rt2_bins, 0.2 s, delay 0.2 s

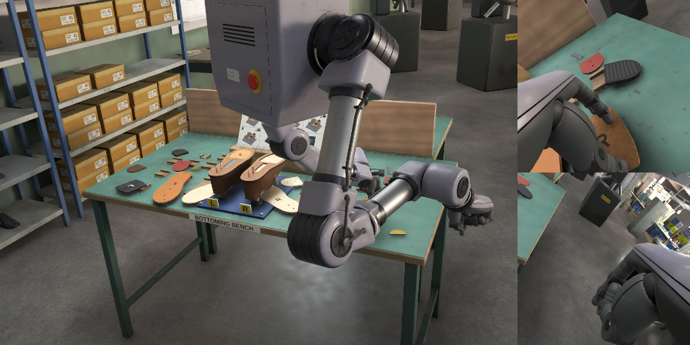R 308 -289 221, 16 0 -99, 97 19 16, 0, tips 21 45 81, 20 47 125, 5 43 75, -11 40 66, -27 37 60. L 553 234 21, 9 -10 -99, -86 -50 -3, 60, tips 15 -1 124, 22 -61 126, 5 -91 126, -11 -40 66, -27 -38 59. Base. Camera -599 -882 837, 48 78 -40, 84 -54 -7

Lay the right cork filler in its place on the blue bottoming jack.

0 128 128 128 128 128 128 255 128 128 128 128 128 128 128 128 128 128 128 128 128 128 128 128 128 128 128 128 128 116 128 127 128 128 128 128 128 128 128 128 128 128 128 128 128 128 128 128
